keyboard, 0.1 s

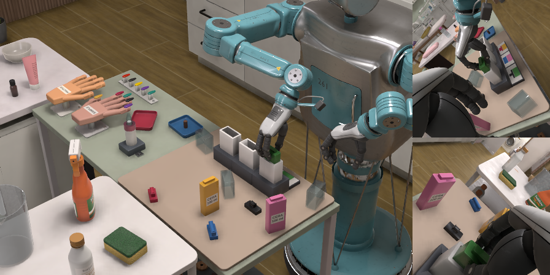R 148 1140 1549, -2 100 0, -76 -2 -65, 18, tips 15 30 124, 21 63 125, 4 62 126. L 318 1061 1397, 0 100 0, 83 0 -56, 46, tips 15 -16 124, 21 -77 125, 4 -77 126. Base. Camera 1279, -2 57 82, 100 3 0

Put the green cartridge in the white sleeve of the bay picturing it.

R> thumb 0 -7 1 index 0 4 1 middle 0 4 1 L> x1
